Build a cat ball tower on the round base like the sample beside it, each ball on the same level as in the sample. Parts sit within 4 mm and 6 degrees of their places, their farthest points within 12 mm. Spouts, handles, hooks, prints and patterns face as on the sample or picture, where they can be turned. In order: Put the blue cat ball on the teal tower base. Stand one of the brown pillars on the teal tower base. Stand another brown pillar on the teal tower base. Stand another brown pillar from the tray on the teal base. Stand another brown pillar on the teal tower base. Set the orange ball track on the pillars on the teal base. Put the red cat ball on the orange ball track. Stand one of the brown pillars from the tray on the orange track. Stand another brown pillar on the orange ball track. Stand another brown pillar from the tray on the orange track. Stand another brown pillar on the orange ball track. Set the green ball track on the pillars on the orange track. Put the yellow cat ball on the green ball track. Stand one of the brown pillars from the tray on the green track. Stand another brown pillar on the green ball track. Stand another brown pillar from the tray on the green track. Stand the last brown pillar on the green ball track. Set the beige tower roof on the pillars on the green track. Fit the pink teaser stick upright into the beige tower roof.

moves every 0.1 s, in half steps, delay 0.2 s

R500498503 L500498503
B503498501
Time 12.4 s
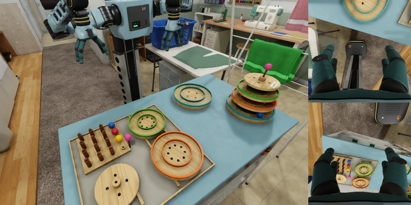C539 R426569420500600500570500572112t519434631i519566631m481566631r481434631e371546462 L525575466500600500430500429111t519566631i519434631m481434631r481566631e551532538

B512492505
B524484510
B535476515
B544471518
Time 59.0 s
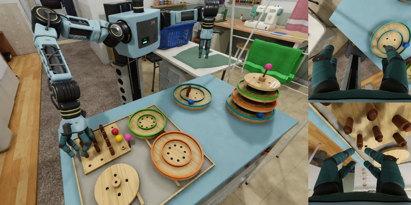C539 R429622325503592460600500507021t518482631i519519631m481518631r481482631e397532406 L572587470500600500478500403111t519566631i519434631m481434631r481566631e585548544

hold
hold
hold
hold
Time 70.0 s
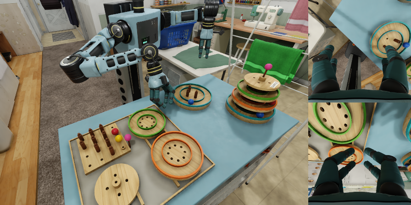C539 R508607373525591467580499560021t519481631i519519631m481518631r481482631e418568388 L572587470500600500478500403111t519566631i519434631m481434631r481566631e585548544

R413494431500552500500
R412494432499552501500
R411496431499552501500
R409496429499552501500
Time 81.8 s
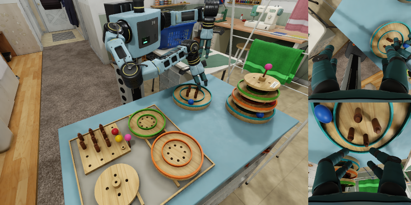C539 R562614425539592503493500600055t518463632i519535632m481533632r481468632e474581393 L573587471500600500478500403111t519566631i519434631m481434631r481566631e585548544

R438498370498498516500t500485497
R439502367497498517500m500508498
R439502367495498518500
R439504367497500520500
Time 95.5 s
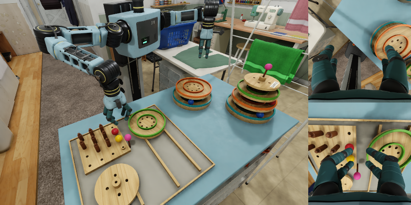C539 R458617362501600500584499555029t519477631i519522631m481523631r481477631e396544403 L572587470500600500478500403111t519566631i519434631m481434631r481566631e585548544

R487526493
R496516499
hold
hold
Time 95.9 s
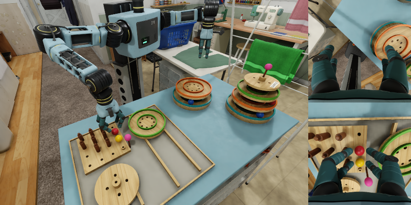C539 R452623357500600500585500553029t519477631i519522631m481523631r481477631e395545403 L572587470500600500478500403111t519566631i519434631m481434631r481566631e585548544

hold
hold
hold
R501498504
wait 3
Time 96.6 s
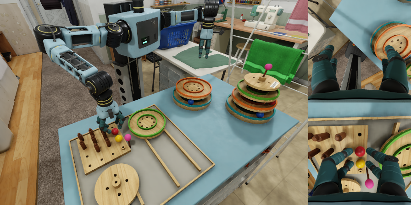C539 R452624357500600500585500553029t519477631i519522631m481523631r481477631e396545403 L572587470500600500478500403111t519566631i519434631m481434631r481566631e585548544

hold
R500514503
R500530503
R499540504
R500542506
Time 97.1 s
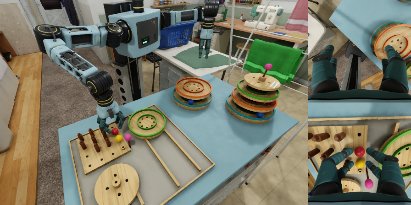C539 R453625358500600500585500553029t519477631i519522631m481523631r481477631e396545403 L572587470500600500478500403111t519566631i519434631m481434631r481566631e585548544

R501534504
R500524503
R499512501
hold
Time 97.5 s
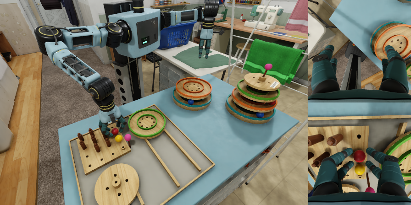C539 R453631358500600500585500553029t519477631i519522631m481523631r481477631e397546401 L572587470500600500478500403111t519566631i519434631m481434631r481566631e585548544

R500500503
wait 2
Rt500510500i500494500m500495500r500510500
hold
Rt500505500m500495500r500505500
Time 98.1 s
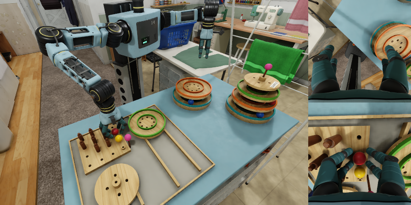C539 R453633358500600500585500553029t519477631i519522631m481523631r481477631e397546401 L572587470500600500478500403111t519566631i519434631m481434631r481566631e585548544

Rt500504500i500494500m500495500r500505500
Ri500495500m500495500
Rt500502499i500497499m500497499r500503499
Rt500504498i500494497m500494497r500507497
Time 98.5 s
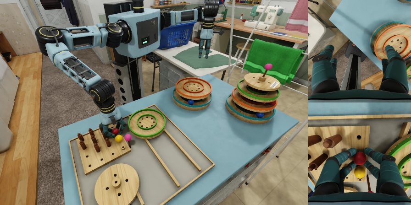C539 R453633358500600500585500553015t519485631i519517631m481517631r481485631e397546401 L572587470500600500478500403111t519566631i519434631m481434631r481566631e585548544

hold
R500488503t500504499i500494498m500494498
R500468503
R510444507500498500500
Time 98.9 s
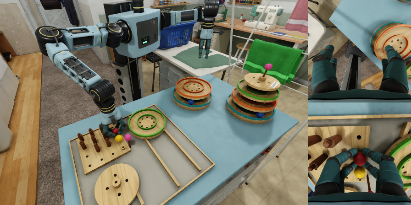C539 R453633358500600500585500553009t519488630i519513630m481514630r481488630e397546401 L572587470500600500478500403111t519566631i519434631m481434631r481566631e585548544

R522426515500496500500
R552422528500490500500
R583430542500484500500
R608442554500476500500
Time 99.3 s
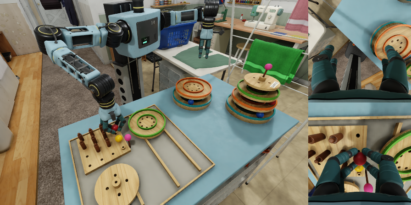C539 R454626358500600500584500553008t519489630i519513630m481514630r481488630e396545402 L572587470500600500478500403111t519566631i519434631m481434631r481566631e585548544

R623456561500472500500
R629466564500468500500
R632476567501466499500
R633480569501464499500
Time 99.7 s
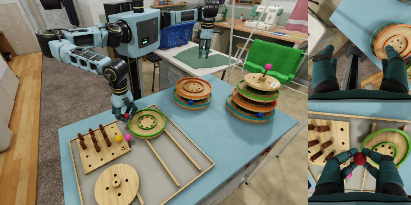C539 R469616366500600499578500563008t519489630i519513630m481514630r481488630e401548398 L572587470500600500478500403111t519566631i519434631m481434631r481566631e585548544

R635484567501464499500
R635486567500464500500e622556448
R635486567500464500500e634546457
R633486569499462499500
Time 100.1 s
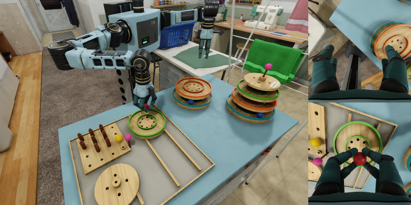C539 R491613376500600500564500577008t519489630i519513630m481514630r481488630e415557388 L572587470500600500478500403111t519566631i519434631m481434631r481566631e585548544

R633486569499462499500
R633486569500462497500
R635486567500464497500
R635486567500464497500
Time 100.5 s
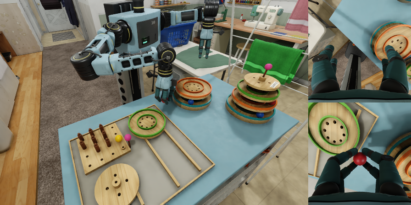C539 R513611387499600500547500588008t519489630i519513630m481514630r481488630e437564382 L573587470500600500478500403111t519566631i519434631m481434631r481566631e585548544

R633490569499466499500
R630494566499468499500
R625500563499472499500
R614508557500476497500
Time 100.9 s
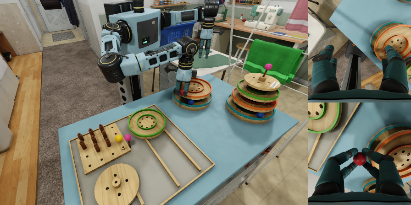C539 R535609398500600500528500596008t519489630i519513630m481514630r481488630e461567384 L573587470500600500478500403111t519566631i519434631m481434631r481566631e585548544

R600516551500480497500e597494551
R577528539500486497500e573496544
R553538526
R529542513
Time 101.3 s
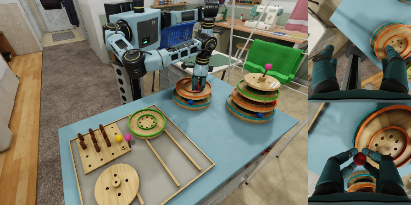C539 R555609408499600500513500599008t519489630i519513630m481514630r481488630e481567392 L573587470500600500478500403111t519566631i519434631m481434631r481566631e585548544

R513538504
R501526501
hold
hold
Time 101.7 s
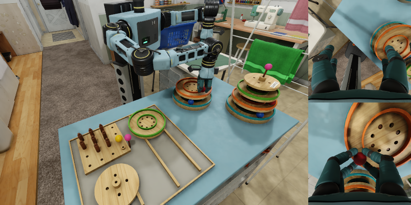C539 R562616411500600500510500599008t519489630i519513630m481514630r481488630e487568396 L573587470500600500478500403111t519566631i519434631m481434631r481566631e585548544

hold
R497500500
hold
hold
hold
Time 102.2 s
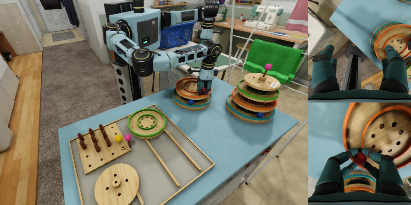C539 R562617411500600500510500599008t519489630i519513630m481514630r481488630e487569396 L573587470500600500478500403111t519566631i519434631m481434631r481566631e585548544

R496500499
hold
R496500499
hold
hold
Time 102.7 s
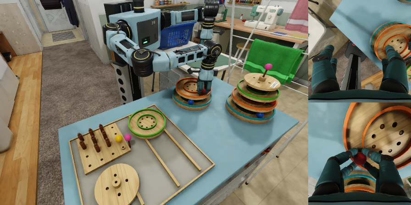C539 R562617411500600500510500599008t519489630i519513630m481514630r481488630e487569396 L573587470500600500478500403111t519566631i519434631m481434631r481566631e585548544

Rt500501499i500498499m500498499r500502499
Rt500499500i500501500m500501500r500499500
Rt500498500i500502500m500502500r500498500
Rt500496500i500505500m500504500r500496500
Rt500491500i500508500m500508500r500492500
Rt500490501i500510501m500509501r500491501
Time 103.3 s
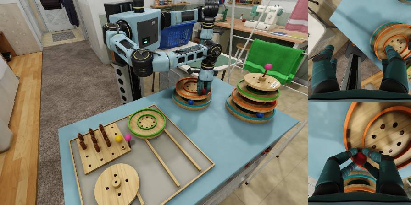C539 R562618411500600500510500599009t519488630i519513630m481515630r481487630e486569396 L573587470500600500478500403111t519566631i519434631m481434631r481566631e585548544

Rt500494501i500506501m500504501r500491501
Ri500502501
R497488500r500498500
R497468500r500501500
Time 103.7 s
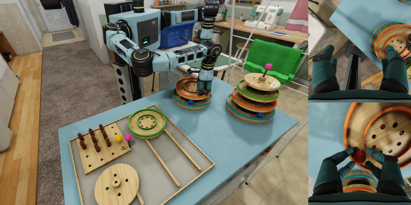C539 R562618411500600500510500599027t519478631i519521631m481522631r481479631e486569396 L573587470500600500478500403111t519566631i519434631m481434631r481566631e585548544

R486448494500502500500
R469436483499504499500r500502500
R443438464497512497500
R413448445496520496500
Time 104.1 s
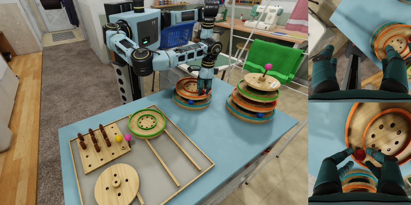C539 R561614410500600500510500599027t519478631i519521631m481521631r481477631e486567395 L573587470500600500478500403111t519566631i519434631m481434631r481566631e585548544

R391464430494528494500
R377478422493532493500
R371488419492536491500
R370496417490538493500e359490467
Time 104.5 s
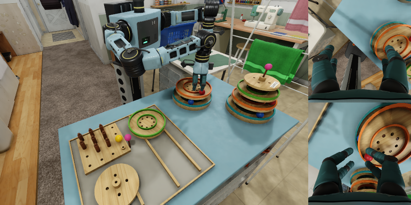C539 R550605403503600498520502598027t519478631i519521631m481521631r481478631e475565388 L573587470500600500478500403111t519566631i519434631m481434631r481566631e585548544

R370502417490542493500
R371504419490542493500
R370506420492544491500
R368506419490544490500
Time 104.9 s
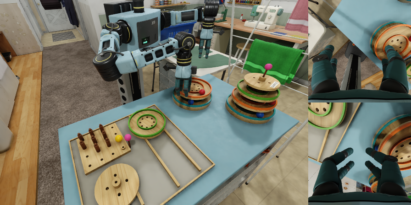C539 R530604389508599491539505592027t519478631i519521631m481521631r481478631e452564381 L572587470500600500478500403111t519566631i519434631m481434631r481566631e585548544

R368506419490546490500
R370506420489546491500
R370506423489546491500
R370504423489544491500
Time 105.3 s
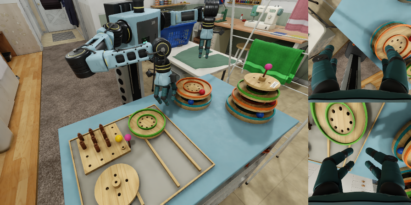C539 R509605375511598484561506579027t519478631i519521631m481521631r481479631e427561383 L572587470500600500478500403111t519566631i519434631m481434631r481566631e585548544

R370504423490544490500
R370504423490544490500
R370506423489542491500e420458569
R371506424489542491500
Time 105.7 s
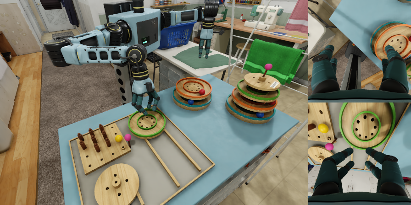C539 R488606362511596476579506561027t519478631i519521631m481521631r481479631e407552392 L572587470500600500478500403111t519566631i519434631m481434631r481566631e585548544

R371508424489540491500
R371512424490540490500
R375520429490536493500
R382528433490534493500
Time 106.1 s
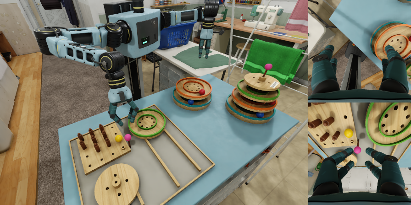C539 R467607349510594468592504540027t519478631i519521631m481521631r481479631e395545403 L572587470500600500478500403111t519566631i519434631m481434631r481566631e585549544

R399536442492528494500
R417546452493522496500
R440550466496514499500
R462554481499508499500
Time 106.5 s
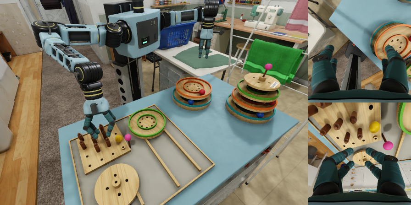C539 R448611337508592462598501521027t519478631i519521631m481521631r481479631e391542410 L572587470500600500478500403111t519566631i519434631m481434631r481566631e585549544

R480548491
R490538498e504512490
R499524501
hold
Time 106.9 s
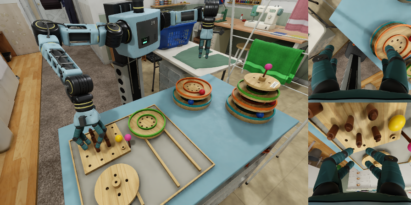C539 R440620332506592460599500515027t519478631i519521631m481521631r481479631e391542409 L572587470500600500478500403111t519566631i519434631m481434631r481566631e585549544

hold
hold
hold
hold
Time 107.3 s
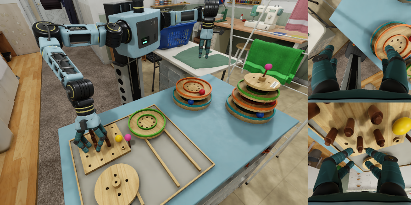C539 R440623332506592460599500515027t519478631i519521631m481521631r481479631e391543409 L572587470500600500478500403111t519566631i519434631m481434631r481566631e585548544

hold
R501496504
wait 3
Rt500506500i500494500m500494500r500506500
Rt500511500r500510500
Rt500505500r500507500
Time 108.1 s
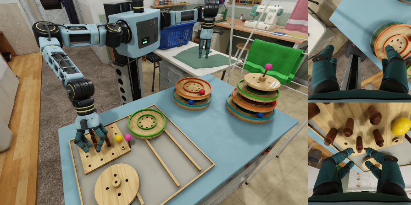C539 R440623332506592460599500515027t519478631i519521631m481521631r481479631e391543409 L572587470500600500478500403111t519566631i519434631m481434631r481566631e585548544

Rt500506500i500494500m500494500r500505500
Rt500502499i500498499m500498499
Rt500508497i500490496m500490496r500509496
Rt500501500i500497500m500497500r500502500
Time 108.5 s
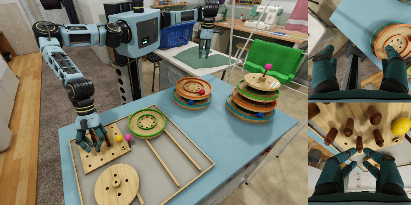C539 R440623332506592460599500515013t519486631i519515631m481515631r481486631e391543409 L572587470500600500478500403111t519566631i519434631m481434631r481566631e585548544

Rt500505498i500491497m500491497r500508497
Rt500510496i500483493m500485494r500514494
Rt500514493i500479489m500482490r500518490
R500496503t500512495i500483492m500487494r500513494
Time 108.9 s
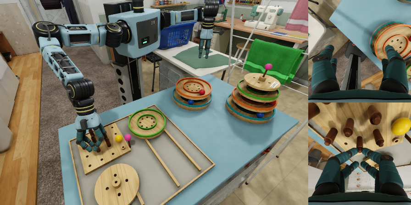C539 R440623332506592460599500515006t519489631i519512631m481509630r481491630e391543409 L572587470500600500478500403111t519566631i519434631m481434631r481566631e585548544

R500484503t500510496i500485493m500490495r500510495
R500468503t500508497i500487494m500492496r500508496
R503442506499498501500i500488495m500493497r500507497
R508418509500494500500t500507498i500490496m500494498r500506498
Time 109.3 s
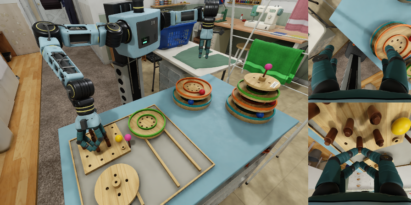C539 R440623332506592460599500515004t519490630i519510630m481506628r481494628e391543409 L572587470500600500478500403111t519566631i519434631m481434631r481566631e585548544

R524396519500488500500t500506498i500491496m500495498r500505498
R541386530500480500500m500496498r500504498
R566392548500474500500t500505498i500493497m500498499r500503499e491496514
R587408561500470500500t500503499i500495498m500499500r500501500e499502501
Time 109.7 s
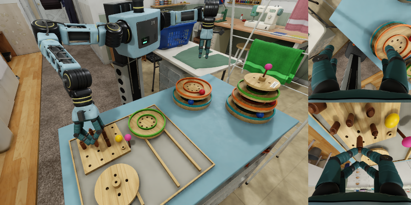C539 R441611333507591460598500517004t519490631i519511630m481506629r481494629e390541412 L572587470500600500478500403111t519566631i519434631m481434631r481566631e585548544

R602430574500468500500i500496499m500501500r500499500e506508489
R612452581500466500500t500502499i500497499r500499500e512512478
R617472587500464500500m500501500r500499500
R619486591500464500500t500501500i500497499m500501501r500499501
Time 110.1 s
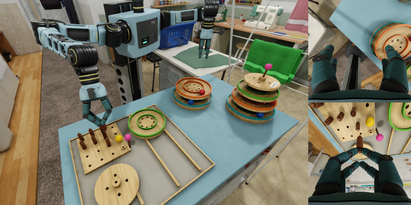C539 R453596341513591461595500532005t519490631i519511631m481507629r481493629e389541413 L572587470500600500478500403111t519566631i519434631m481434631r481566631e585549544

R619498594501462499500t500502499i500496498m500499500r500501500
R619502597501462499500t500504499i500494498m500498499r500502499
R617504598501460499500t500504499i500495498m500498499
R616504599501460499500
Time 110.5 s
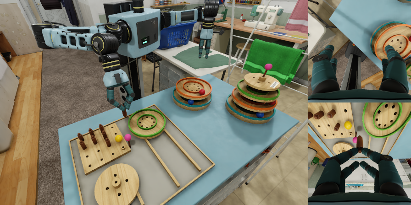C539 R472592355520591464587501550006t519489631i519512631m481508630r481492630e392543407 L572587470500600500478500403111t519566631i519434631m481434631r481566631e585548544

R614506601500460497500t500503499m500500501r500500501
R613504602500460497500t500502499i500497499m500501500r500499500
R611504604500460497500
R610504605501460499500t500501499i500498499m500502500r500498500
